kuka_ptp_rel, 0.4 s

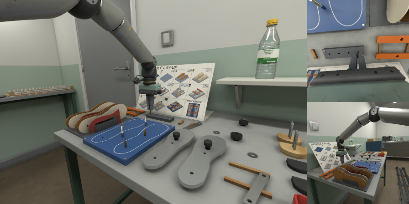R joints 0 65 7 57 -8 58 7, 724 37 35, 0 0 -100, -1 100 0, 4. Torso joints 515. Base. Camera 171 -399 222, 78 59 -22, 59 -80 -3

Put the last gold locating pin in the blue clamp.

PTP_REL {A1 3.14, A2 -12.39, A3 3.66, A4 17.32, A5 -2.66, A6 -4.16, A7 -13.15}
GRIP(0.4)
